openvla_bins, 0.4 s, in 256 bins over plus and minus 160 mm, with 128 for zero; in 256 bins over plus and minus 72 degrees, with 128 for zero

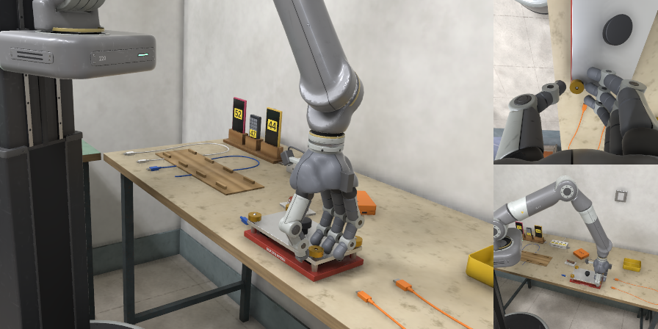R 122 142 893, -5 95 29, 83 -12 55, 36, tips 0 -30 176, 30 28 178, 0 29 178, -30 29 178. Base. Camera 458, 5 -95 -30

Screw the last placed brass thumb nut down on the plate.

129 128 128 132 52 104 60 128 128 128 128 128 128 128 128 128 128 128 128 128 128 128
